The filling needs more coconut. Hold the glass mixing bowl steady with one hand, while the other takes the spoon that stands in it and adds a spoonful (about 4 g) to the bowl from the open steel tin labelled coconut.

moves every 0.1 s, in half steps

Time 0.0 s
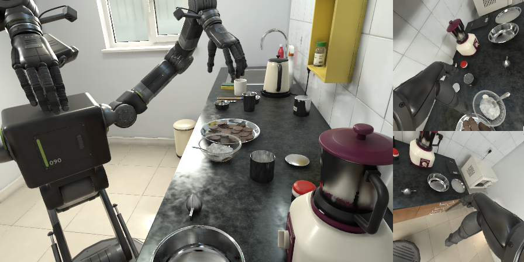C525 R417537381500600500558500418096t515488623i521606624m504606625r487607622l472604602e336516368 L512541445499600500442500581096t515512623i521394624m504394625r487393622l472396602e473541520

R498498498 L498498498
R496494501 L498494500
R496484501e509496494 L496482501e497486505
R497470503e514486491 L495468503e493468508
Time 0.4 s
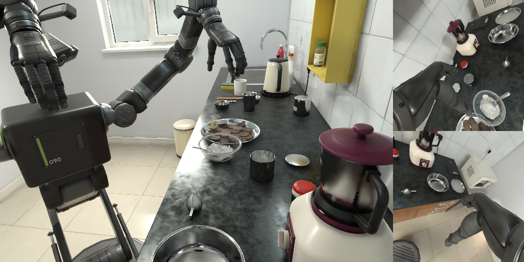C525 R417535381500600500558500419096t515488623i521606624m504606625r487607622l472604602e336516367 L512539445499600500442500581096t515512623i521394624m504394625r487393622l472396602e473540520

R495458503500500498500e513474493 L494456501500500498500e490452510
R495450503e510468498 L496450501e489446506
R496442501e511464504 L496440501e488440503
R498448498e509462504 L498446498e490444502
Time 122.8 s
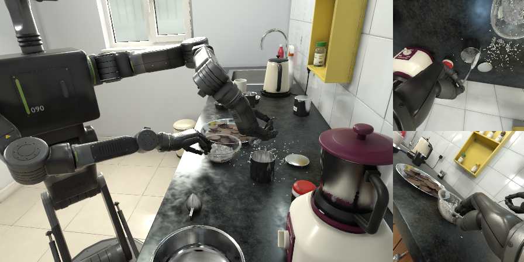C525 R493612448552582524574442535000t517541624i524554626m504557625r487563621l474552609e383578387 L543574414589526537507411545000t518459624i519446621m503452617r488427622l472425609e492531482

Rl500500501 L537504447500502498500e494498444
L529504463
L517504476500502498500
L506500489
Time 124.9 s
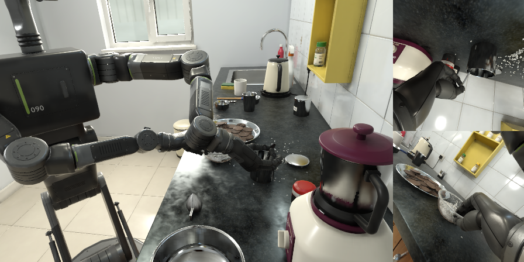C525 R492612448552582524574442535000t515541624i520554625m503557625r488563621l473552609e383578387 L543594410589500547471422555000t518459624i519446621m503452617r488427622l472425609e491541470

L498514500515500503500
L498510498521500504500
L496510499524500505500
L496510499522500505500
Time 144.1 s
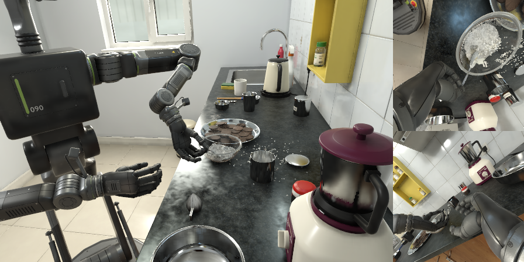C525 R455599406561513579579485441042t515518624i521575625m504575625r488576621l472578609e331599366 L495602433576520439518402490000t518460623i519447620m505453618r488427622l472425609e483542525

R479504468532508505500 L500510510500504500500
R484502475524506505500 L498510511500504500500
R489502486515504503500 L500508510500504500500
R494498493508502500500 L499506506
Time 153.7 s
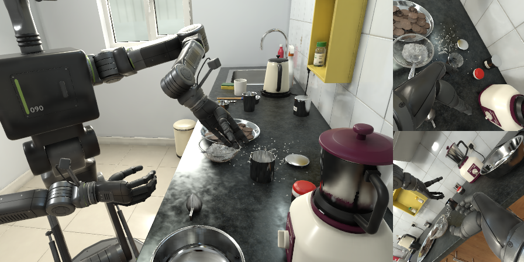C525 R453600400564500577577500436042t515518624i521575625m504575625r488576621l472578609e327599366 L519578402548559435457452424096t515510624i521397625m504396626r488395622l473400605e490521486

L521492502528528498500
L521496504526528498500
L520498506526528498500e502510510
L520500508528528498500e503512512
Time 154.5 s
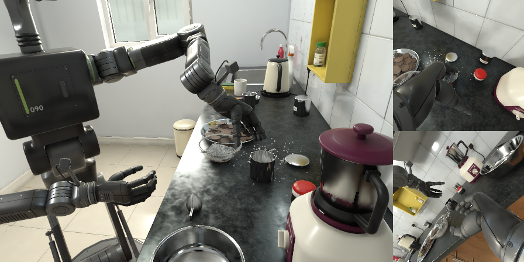C525 R453600400564500577577500436042t515518624i521575625m504575625r488576621l472578609e327599366 L527580405526581447428480434096t515510624i521397625m504396626r488395622l473400605e490521489

L519508514526528498500e502512510
L518510517524528499500e503518514
L518512517525530501500
L516512515523530501500
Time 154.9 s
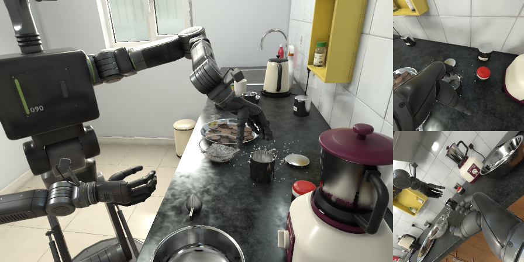C525 R453600400564500577577500436042t515518624i521575625m504575625r488576621l472578609e326599366 L532583409514591460414492450096t515510624i521397625m504396626r488395622l473400605e491523491

L516512515522532499500
L514512515522532499500
L514514517521532502500
L514514517521532502500e501518516
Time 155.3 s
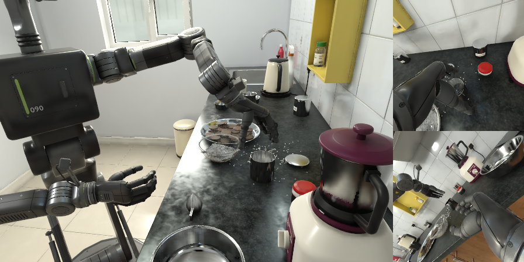C525 R452600400564500577577500436042t515518624i521575625m504575625r488576621l472578609e326599366 L535587412506596473404497471096t515510624i521397625m504396626r488395622l473400605e491524494

L512516518520532500500
L512518518520534500500
L513518520520534500500
L513520520520532500500
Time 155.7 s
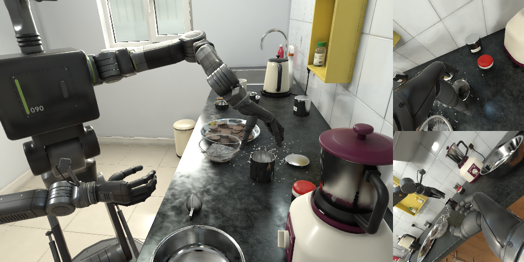C525 R453600400564500577577500436042t515518624i521575625m504575625r488576621l472578609e326600366 L538591417500599487400500495096t515510624i521397625m504396626r488395622l473400605e491527497

L511520522520532498500
L511520520518532498500
L508516517514524499500
L505510511510516500500
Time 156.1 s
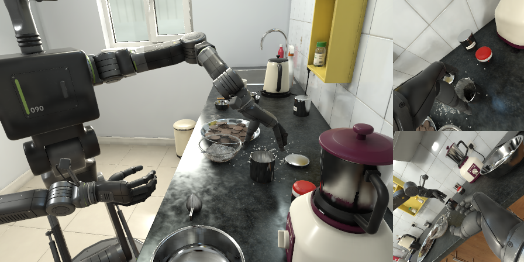C525 R453600401564500577577500436042t515518624i521575625m504575625r488576621l472578609e326600366 L541596421500600499401500514096t515510624i521397625m504396626r488395622l473400605e491529498

L499504506506508499500
hold
hold
hold
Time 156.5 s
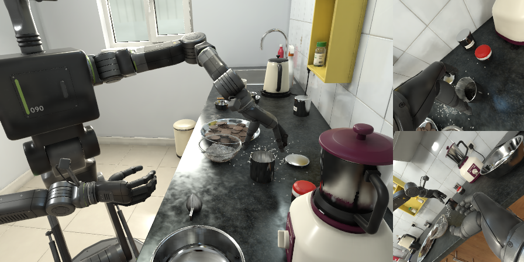C525 R452600400564500577577500436042t515518624i521575625m504575625r488576621l472578609e326600366 L541596421500600500401500517096t515510624i521397625m504396626r488395622l473400605e491529499

hold
hold
L497496503
hold
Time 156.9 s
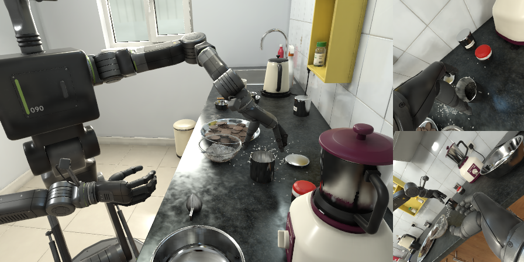C525 R453600400564500577577500436042t515518624i521575625m504575625r488576621l472578609e326600366 L541596422500600500401500517096t515510624i521397625m504396626r488395622l473400605e491529499

hold
hold
hold
hold
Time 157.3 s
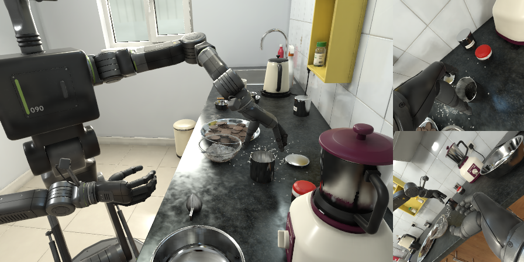C525 R452600400564500577577500436042t515518624i521575625m504575625r488576621l472578609e326600366 L541596422500600500401500516096t515510624i521397625m504396626r488395622l473400605e491529499

hold
hold
hold
L496504501t500499500i500501500r500503500l499499499
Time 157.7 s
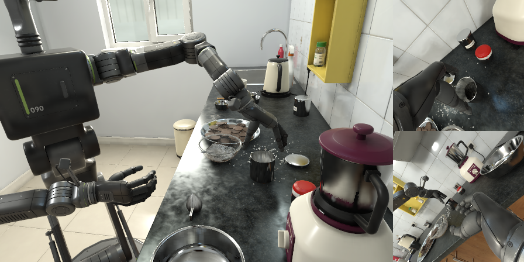C525 R453600400564500577577500436042t515518624i521575625m504575625r488576621l472578609e326600366 L541596422500600500401500516096t515510624i521397625m504396626r488395622l473400605e491529499

L498514500t500493502i500502501m500502500
L498530498t500498501i501500500r500501500
L500538498t500491502i501500500r500501500
L498544498500502500500t500485502i500505501m500504500
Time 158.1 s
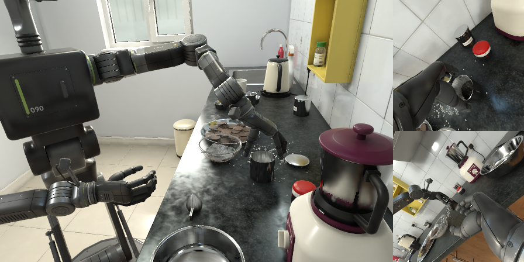C525 R453600400564500577577500436042t515518624i521575625m504575625r488576621l472578609e326600366 L541603421500600500401500517090t515504625i521399626m504398625r488398622l473402606e491531498

L498542498t500502500i500499500m500501500
L498534500
L498522500t500511498
L498510500
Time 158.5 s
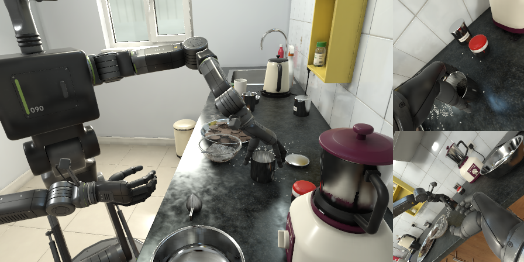C525 R453600400564500577577500436042t515518624i521575625m504575625r488576621l472578609e326600366 L541610421500600500401500517093t515507625i521398626m504399625r488398622l473402606e492533496

Lt500501500
hold
hold
hold
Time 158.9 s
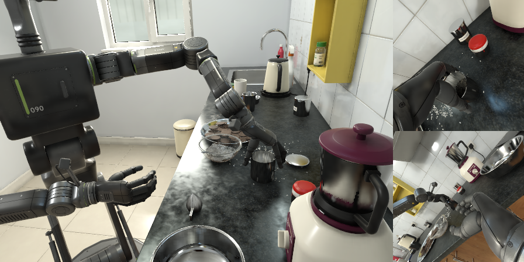C525 R452600400564500577577500436042t515518624i521575625m504575625r488576621l472578609e326600366 L541611421500600500401500517094t515508624i521398626m504399625r488398622l473402606e492533495

Lm500501500l499502501
Lt500494500i500505500m500506500r500506500l500507503
Lt500489500i500510500m500512500r500511500l500512503
Lt499489500i500510500m500512500r500511500l500512502
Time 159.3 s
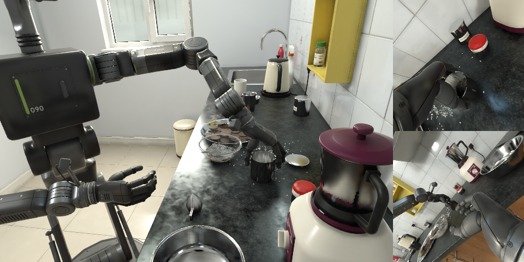C525 R453600400564500577577500436042t515518624i521575625m504575625r488576621l472578609e326600366 L541611421500600500401500517078t516500625i521406626m504407626r488406622l473413610e492533495

Lt499490500i500509500m500512500r500511500l500504500
Lt500489500i500510500m499500500r500511500
Lt500502500i500510500m500498500r500510500l500501499
Lt500496500i500499499m500502499r500501500l500498500
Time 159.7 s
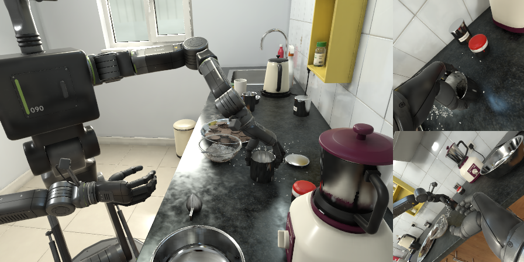C525 R453600400564500577577500436042t515518624i521575625m504575625r488576621l472578609e326600366 L541611421500600500401500517071t515497625i521412626m504409626r488417622l473415609e492533495

Lt500487500i499502500m500505499
Lt501476499i499504500m500507499r500496500
Li499509501r500500499
Lt501480499i500512500m500509500r500502500l500501500
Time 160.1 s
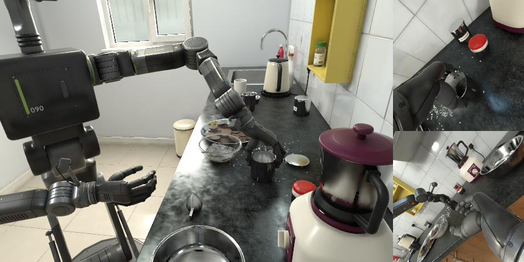C525 R453600400564500577577500436042t515518624i521575625m504575625r488576621l472578609e326600366 L541611421500600500401500517069t515494625i521410625m504410625r488414622l473413609e492533495

Lt500480499i500513500m501511500l500502500
Lr500503500
Lm501510499
hold
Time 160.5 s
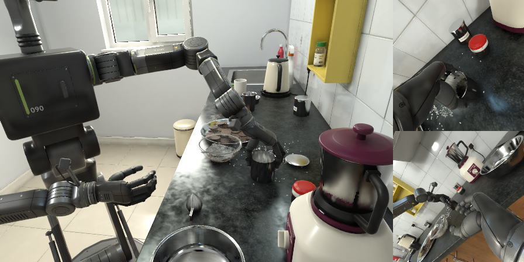C525 R453600400564500577577500436042t515518624i521575625m504575625r488576621l472578609e326600366 L541611421500600500401500517069t515495625i521411626m504411625r488416622l473415609e492533495

hold
hold
hold
hold
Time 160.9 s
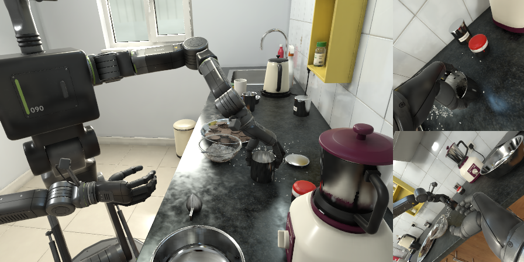C525 R453600400564500577577500436042t515518624i521575625m504575625r488576621l472578609e326600366 L541611421500600500401500517069t515495625i521411626m504411625r488416622l473415609e492533495

hold
hold
hold
L493496497
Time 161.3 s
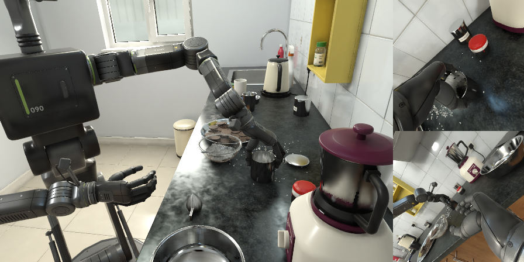C525 R453600400564500577577500436042t515518624i521575625m504575625r488576621l472578609e326600366 L541611421500600500401500517069t515495625i521411626m504411625r488416622l473415609e492533495

L490496494
L486496491500502500500
L481496488
L474496483500502500500
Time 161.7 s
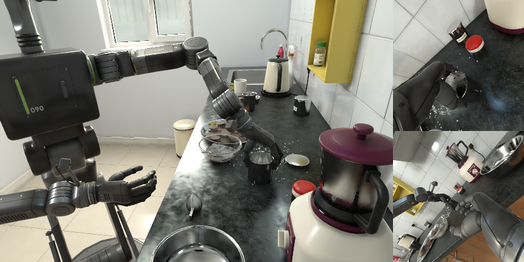C525 R453600400564500577577500436042t515518624i521575625m504575625r488576621l472578609e326600366 L539611419500600500402500518069t515495625i521411626m504411625r488416622l473415609e492533495

L471496480500502500500
L467496479500504500500
L462496478500506500500
L458496476500508500500
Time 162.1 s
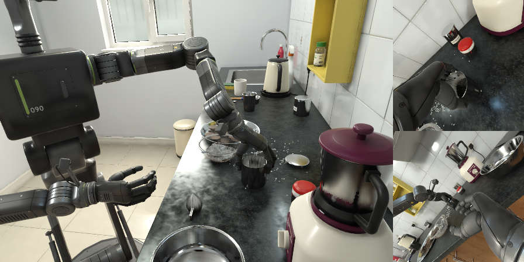C525 R453600400564500577577500436042t515518624i521575625m504575625r488576621l472578609e326600366 L532611414500600500402500521069t515495625i521411626m504411625r487416622l473415609e492533492

L454496475498510500500
L447496475500514500500t499479499m500509499
L443496476500516500500
L440496476500516500500
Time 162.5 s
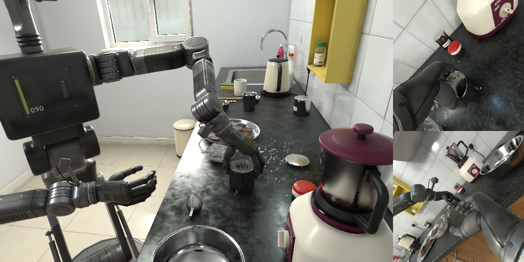C525 R452600400564500577577500436042t515518624i521575625m504575625r488576621l472578609e326600366 L521610409500600500405500531069t515495625i521411626m504411625r487416622l473415609e492533491

L438496479500516500500
L437496485500516500500
L439496491500514500500
L436498500500512500500e500496500
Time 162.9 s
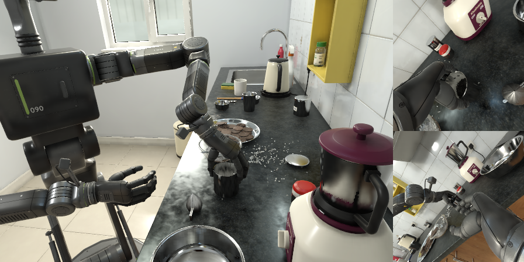C525 R452600400564500577577500436042t515518624i521575625m504575625r488576621l472578609e326600366 L509610406500600500409500541069t515495625i521411626m504411625r487416622l473415609e492533490

Re502496498 L435498504500512500500e499494504
L438498507500510500500e500496508
L441498509500510500500e500500508
L443494510500508500500
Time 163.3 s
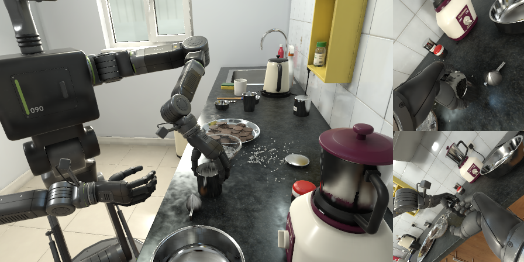C525 R452600400564500577577500436042t515518624i521575625m504575625r488576621l472578609e326600366 L496610407500600500412500548069t515495625i521411626m504411625r487416622l473415609e492532491

L449496511
L455498512500502502500
L460498513
L464498514
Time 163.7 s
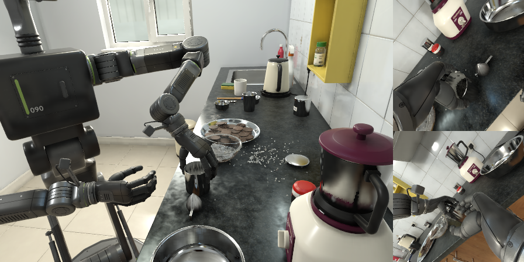C525 R453600400564500577577500436042t515518624i521575625m504575625r488576621l472578609e326600366 L487610410500600500413500549069t515495625i521411626m504411625r487416622l473415609e492532491

L464498514
L464496514
L466496512
L470498511
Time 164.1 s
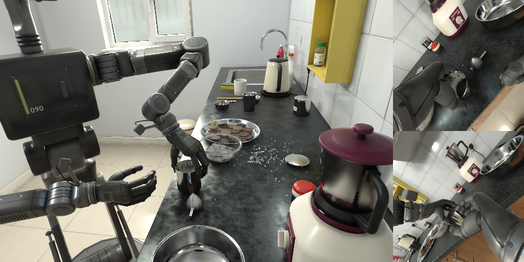C525 R452600400564500577577500436042t515518624i521575625m504575625r488576621l472578609e326600366 L481610412500600500413500549069t515495625i521411626m504411625r487416622l473415609e492533491

L474498510
L479498509
L487498505
L492498502
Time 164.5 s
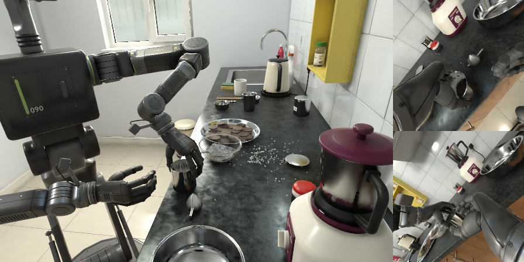C525 R452600400564500577577500436042t515518624i521575625m504575625r488576621l472578609e326600366 L477611414500600500413500549069t515495625i521411626m504411625r487416622l473415609e492533491

hold
hold
hold
hold
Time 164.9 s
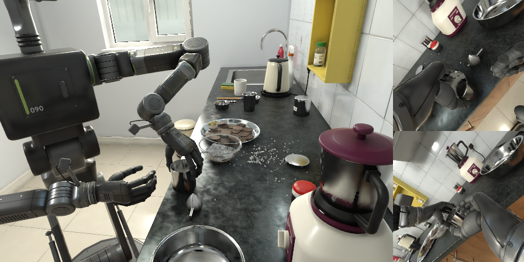C525 R452600400564500577577500436042t515518624i521575625m504575625r488576621l472578609e327600366 L477611414500600500413500549069t515495625i521411626m504411625r487416622l473415609e492533490

hold
hold
hold
hold
